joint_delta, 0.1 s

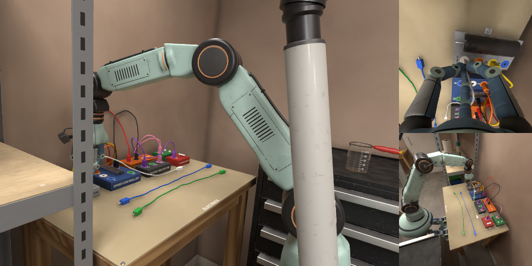R joints -15 22 75 -3 67 37, 549 140 76, 9 2 -100, 93 -37 7, 4, tips 0 -10 147, 9 5 146, -9 5 146. Torso joints 127. Base. Camera -112 595 356, 53 -83 -19, -83 -55 8

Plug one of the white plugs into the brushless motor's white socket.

R500503507500491500501t500499500i500500500m500501500 B500500500
